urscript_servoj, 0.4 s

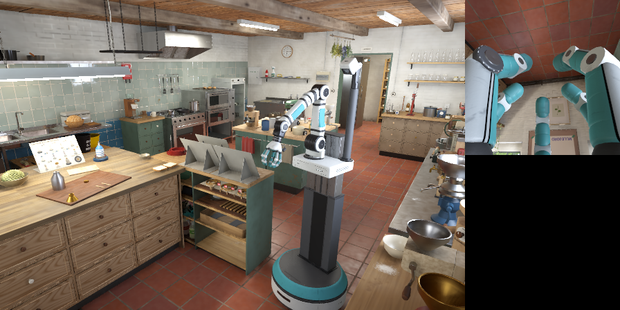R joints 1 -8 132 2 34 -40, 503 1 359, 38 1 -92, 72 62 31, 48, tips 0 -32 147, 30 -10 146, 19 26 146, -19 26 147, -30 -10 146. Torso joints 860. Base. Camera 1768 1287 975, -58 -76 -30, -80 60 0
servoj([0.0106, -0.1443, 2.2999, 0.0337, 0.5922, -0.7006])
rq_move(178)
set_thumb([0.000, -0.032, 0.147])
set_index([0.030, -0.010, 0.146])
set_middle([0.019, 0.026, 0.146])
set_ring([-0.019, 0.026, 0.147])
set_little([-0.030, -0.010, 0.146])
set_torso([0.860])
set_base([0.000, 0.000, 0.0000])

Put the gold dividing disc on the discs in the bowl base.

set_index([0.031, -0.010, 0.146])
set_ring([-0.018, 0.026, 0.146])
set_little([-0.031, -0.010, 0.146])
set_base([0.045, 0.001, -0.0338])
